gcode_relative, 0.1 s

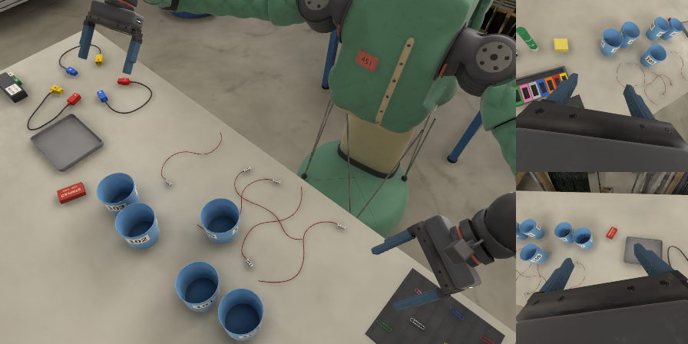R 683 -482 285, 73 13 -67, 22 -97 5, 110. L 742 269 221, 50 -51 -70, -65 -75 8, 84. Camera 1056 222 840, -47 -34 -81, -58 81 0

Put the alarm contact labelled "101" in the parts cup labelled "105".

T1 G91 G1 X0.1 Y0.1 Z0.0
T2 G91 G1 X-10.0 Y-19.6 Z-4.9 A0.6 B0.6 C4.0 S75.0
